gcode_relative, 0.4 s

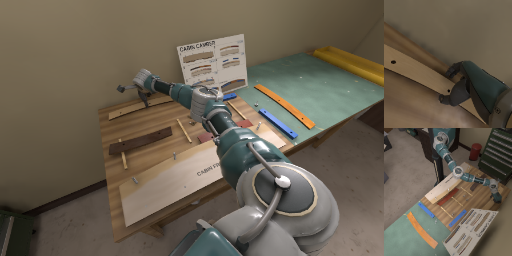R 764 -311 25, 1 0 -100, 95 -32 1, 56, tips 15 12 125, 24 83 125, 6 84 125, -10 40 66, -21 39 59. Base. Head -43 50. Camera 111 -57 569, 47 -44 -77, -69 -73 0

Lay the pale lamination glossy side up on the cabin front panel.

G91 G1 X0.2 Y0.1 Z-8.7 A0.0 B0.0 C0.0 S60.7
